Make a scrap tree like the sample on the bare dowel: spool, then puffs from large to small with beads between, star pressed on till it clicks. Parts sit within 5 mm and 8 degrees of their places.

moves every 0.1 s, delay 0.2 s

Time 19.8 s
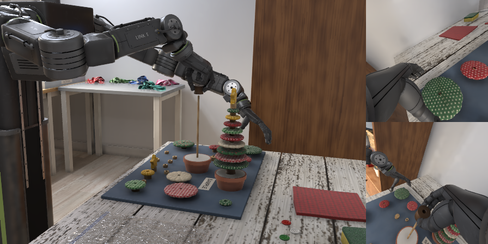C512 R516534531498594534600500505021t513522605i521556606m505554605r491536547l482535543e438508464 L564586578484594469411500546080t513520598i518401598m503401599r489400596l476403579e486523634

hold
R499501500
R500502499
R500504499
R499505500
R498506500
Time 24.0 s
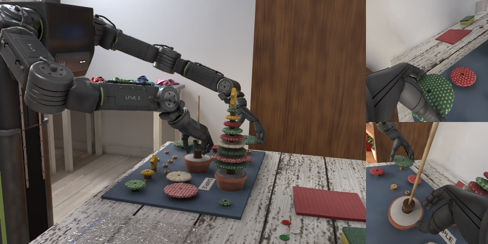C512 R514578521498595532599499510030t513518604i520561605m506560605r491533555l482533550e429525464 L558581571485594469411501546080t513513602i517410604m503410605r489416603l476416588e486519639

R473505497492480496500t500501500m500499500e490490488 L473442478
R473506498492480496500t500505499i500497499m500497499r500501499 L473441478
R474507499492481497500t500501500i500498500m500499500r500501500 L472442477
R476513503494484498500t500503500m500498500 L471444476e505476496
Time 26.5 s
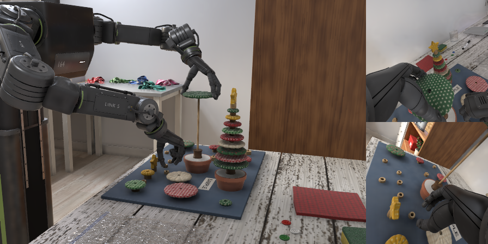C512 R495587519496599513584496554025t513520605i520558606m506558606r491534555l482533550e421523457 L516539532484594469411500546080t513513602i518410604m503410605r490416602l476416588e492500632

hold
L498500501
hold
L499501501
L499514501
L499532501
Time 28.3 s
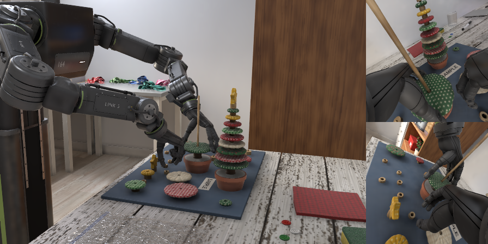C512 R495587519497599513584496554025t513520605i520558606m506558605r491534555l482533550e421523457 L516579532484594470411500546080t513513602i517410604m503410605r489416602l476416588e488520629

Li500499499m500499499l500499499
Lt500501500i500498499m500498499r499498500l500498498
Lt500501499i500495497m500497498r500497500l500496498
Lt500503499i500494496m500495497r500494500l500494497
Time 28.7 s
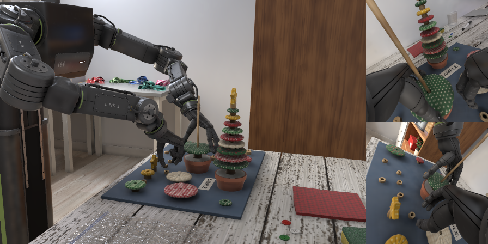C512 R495587519496599513584496554025t513520605i520558606m506558605r491534555l482533550e421523457 L516580532484594469411500546080t513516601i517409603m503409605r489415602l476416588e488521629

Lt498509494i500488491m500491494r500487495l500490493
Lt500506496i500489492m500494496r501489495l500491493
Lt501501498i500495496m500497498l500495496
R499500501 Li500501501
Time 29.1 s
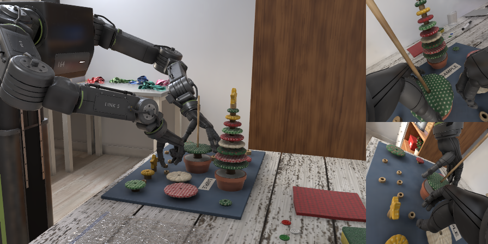C512 R495587519496599513584496554025t513520605i520558606m506558605r491534555l482533550e421523457 L516580532484594469411500546080t512521598i517402599m503402600r489406600l476408583e488521629

R498502502 Li500504503
R498504503 Lt500499500
R497505503
R497505504
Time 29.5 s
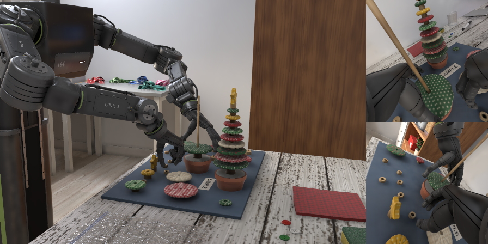C512 R495587519496599513584496554025t513520605i520558606m506558605r491534555l482533550e421523457 L516580532484594469411500546080t513520598i517401598m503401600r490401597l476406581e488521629

R497505504
R498505504
R498506503
R497506503
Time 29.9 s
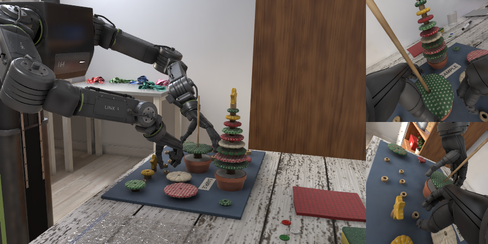C512 R494589521496599513584496554025t513520605i520558606m506558606r491534555l482533550e421524457 L516580532484594469411500546080t513519598i517402599m503401600r490401597l476405581e488521629

R497506503
R497505504
R497505504
R497505504
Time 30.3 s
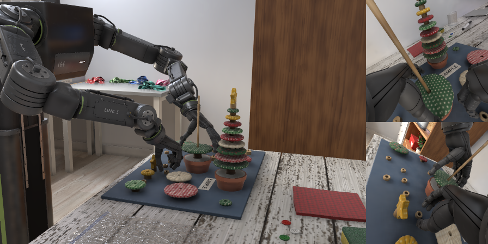C512 R493592521496599513584496554025t513520605i520558606m506558606r491534555l482533550e421526458 L516580532484594469411500546080t513519598i517402599m503401600r490401597l476405581e488521629

R498506503
R498506502
R499506501
R499506501
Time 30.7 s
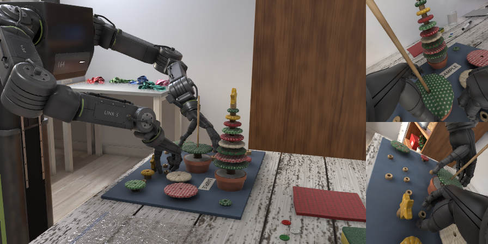C512 R493594522497599513584496554025t513520605i520558606m506558606r491534555l482533550e421527459 L516580532484594469411500546080t513519598i517402599m503401600r490401597l476405581e488521629

R499499501
Rt500501500
hold
hold
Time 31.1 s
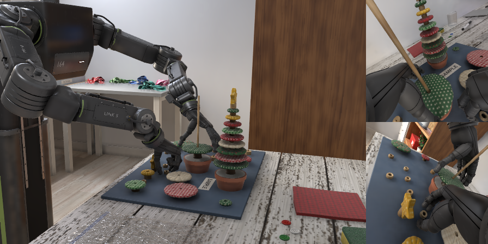C512 R493594523496599513584496554025t512520605i520558606m506558606r491534555l482533550e421527459 L516580532484594469411500546080t513519598i517402599m503401600r490401597l476405581e488521629

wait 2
R499499501499500500500t500504500i500496500m500496500
Rt500506500i500494500m500494500
Ri500494500
Rt500505500i500494500m500494500
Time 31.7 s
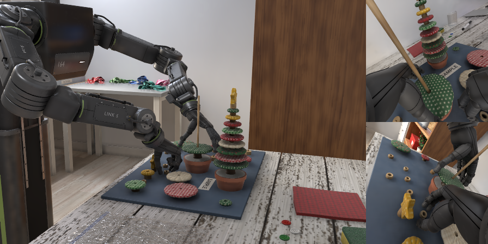C512 R493594523496599513584496554024t513521605i520558606m506558606r491534555l482533550e421527459 L516580532484594469411500546080t513519598i517402599m503401600r490401597l476405581e488521629

Rt500505500i500494500m500494500
Rt500505500i500494500m500494500
Rt500502499i500498499m500498499
Rt500507498i499497499m499497498r500500499l500500499
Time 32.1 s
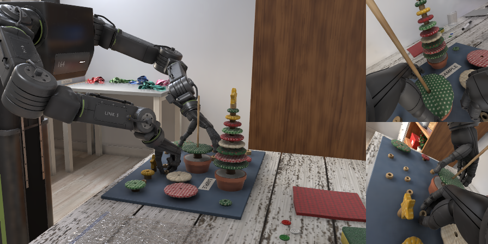C512 R493594523496599512584497554011t513527605i520550606m506551606r491534555l482533550e421527459 L516580532484594469411500546080t513519598i517402599m503401600r490401597l476405581e488521629

Ri499498499r500500497l500500498
R498498500t500508498i499497499m500496499 L500498503
R496487499i500496499l501500498 L506490517
R493474497r500500498l501501498 L510482532500501499500
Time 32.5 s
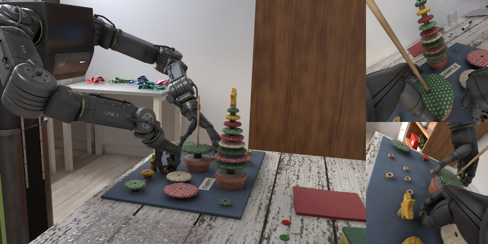C512 R493594523496599512584497554009t513528605i520549606m505550605r491534554l482533549e421527459 L516580532484594469411500546080t513519598i517402599m503401600r490401597l476405581e488521629

R491461496 L502479537502505497500
R491453496 L488482533505511495500
R494446498r500501499 L473486525507515493500
R499441500500502500500 L466489520508517492500e499484520
